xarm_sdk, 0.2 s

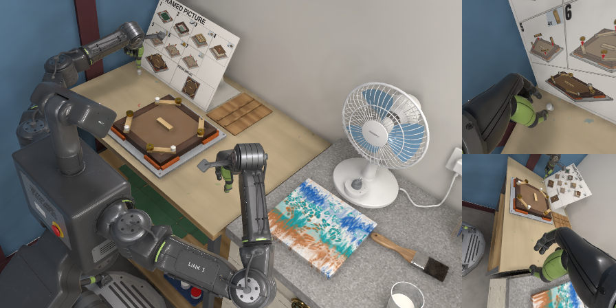R 332 -237 197, 0 0 -100, 49 87 0, 31, tips 15 24 124, 23 70 125, 6 70 125, -10 41 66, -21 39 59. L 624 525 54, 0 0 -100, -57 -82 0, 15, tips 15 -26 124, 16 -68 126, 7 -44 74, -10 -41 66, -21 -40 59. Base. Camera -357 -825 1191, 55 46 -70, 70 -71 8
right.set_servo_cartesian([331.6, -237.4, 196.8, -179.8, 0.2, 150.4])
right.set_gripper_position(272)
right.move_thumb(15.0, 23.8, 124.3)
right.move_index(23.3, 69.7, 125.1)
right.move_middle(6.1, 69.6, 125.5)
right.move_ring(-9.8, 40.6, 65.7)
right.move_little(-21.1, 39.5, 59.3)
left.set_servo_cartesian([623.5, 525.2, 53.6, 179.7, 0.1, -35.0])
left.set_gripper_position(131)
left.move_thumb(15.1, -26.1, 124.2)
left.move_index(15.5, -68.1, 125.8)
left.move_middle(6.5, -43.8, 74.0)
left.move_ring(-9.5, -40.6, 66.2)
left.move_little(-21.5, -39.6, 59.1)
base.move(0.0, 0.0, 0.0)

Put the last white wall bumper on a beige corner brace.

right.set_servo_cartesian([331.8, -237.5, 196.7, -179.9, 0.2, 150.4])
right.move_thumb(15.2, 24.0, 124.3)
right.move_index(24.1, 69.9, 124.8)
right.move_middle(5.6, 69.8, 125.6)
right.move_ring(-9.9, 40.6, 65.6)
right.move_little(-21.7, 39.5, 58.8)
left.set_servo_cartesian([624.3, 524.4, 48.3, 179.7, 0.1, -35.1])
left.set_gripper_position(132)
left.move_thumb(15.1, -26.3, 124.7)
left.move_index(15.1, -67.8, 125.5)
left.move_middle(6.5, -43.4, 73.5)
left.move_ring(-9.5, -40.8, 65.8)
left.move_little(-21.3, -39.6, 59.1)
base.move(-0.1, 0.1, 0.0)
